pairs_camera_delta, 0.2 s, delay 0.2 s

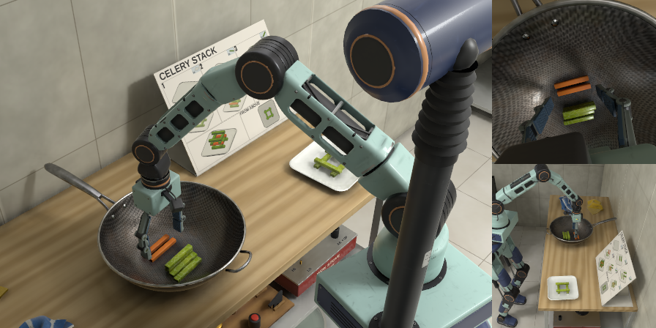R -198 176 1592, 0 77 63, 60 -51 62, 100. Base. Camera 1204, 0 -77 -64

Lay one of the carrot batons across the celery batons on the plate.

position x=+0 y=+17 z=+17 | base forward=+0 left=+0 turn_left=+0.0
